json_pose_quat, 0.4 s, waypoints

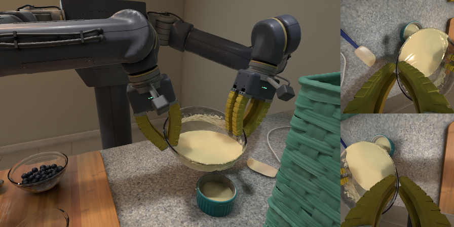R 552 10 127, 8 27 -96, -27 -92 -28, 2. L 588 190 128, -2 -28 -96, -10 -95 28, 2. Camera 933 -179 382, -82 42 -39, 45 89 1
{"right": {"position": [0.552, 0.010, 0.127], "rotation": [0.142, -0.980, 0.141, -0.022], "gripper": 0.002}, "left": {"position": [0.588, 0.190, 0.128], "rotation": [0.142, 0.988, -0.053, -0.002], "gripper": 0.002}}

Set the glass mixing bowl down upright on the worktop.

{"right": {"position": [0.552, 0.009, 0.130], "rotation": [0.142, -0.980, 0.136, -0.032], "gripper": 0.000}, "left": {"position": [0.588, 0.191, 0.130], "rotation": [0.142, 0.989, -0.050, 0.006], "gripper": 0.000}}
